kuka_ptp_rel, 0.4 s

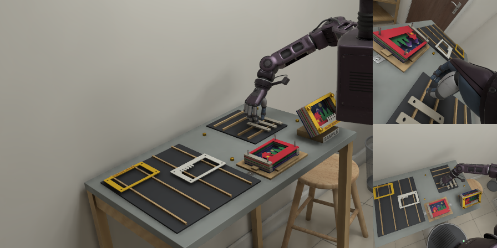R joints 82 60 -108 89 125 -45 -65, 471 -220 74, -5 2 -100, 28 96 1, 21, tips 13 22 104, 17 56 105, 3 57 106, -11 57 102, -23 58 92. Torso joints 684. Base. Camera -202 1264 834, 51 -75 -42, -85 -51 -11

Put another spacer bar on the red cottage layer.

PTP_REL {A1 -5.08, A2 -1.53, A3 3.13, A4 -11.46, A5 5.76, A6 -4.22, A7 -10.43}
GRIP(21.4)
SET_torso({t1 1.6})
